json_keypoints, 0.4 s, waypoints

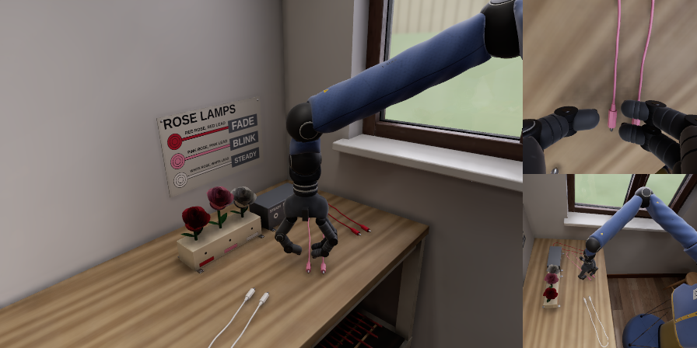R 784 -186 37, -2 1 -100, -58 -82 1, 23, tips 0 -24 159, 15 22 160, -15 22 160. Base. Camera 126 243 583, 84 -40 -37, -45 -89 -6
{"arm": {"points": [787.3, -186.1, 157.4, 796.9, -167.8, 37.2, 771.9, -203.2, 37.6], "thumb": [0.0, -23.9, 158.7], "index": [15.2, 22.0, 159.6], "middle": [-15.2, 22.1, 159.6]}, "base": [0.0, 0.0, 0.000]}

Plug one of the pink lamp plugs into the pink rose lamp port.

{"arm": {"points": [787.8, -184.8, 130.5, 797.8, -166.5, 10.4, 772.4, -201.7, 10.7], "thumb": [0.0, -24.0, 158.0], "index": [15.2, 22.3, 159.6], "middle": [-15.2, 21.8, 160.1]}, "base": [-0.1, 0.2, 0.000]}
